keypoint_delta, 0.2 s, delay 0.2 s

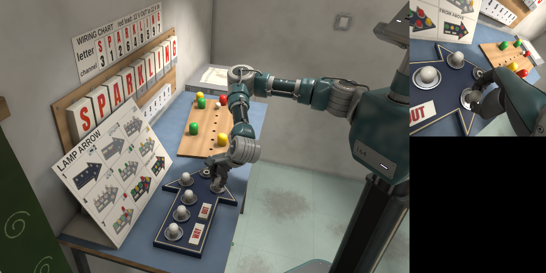R 67 692 776, -1 100 -1, -43 0 90, 22, tips 13 28 124, 24 65 126, 6 66 125, -10 43 56, -22 42 51. Base. Camera 758, 2 55 83, 100 -3 0

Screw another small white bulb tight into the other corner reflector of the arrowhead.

R500502500533500515468499487t501494500i499508500m500507500r500498506l501498505 B500500500
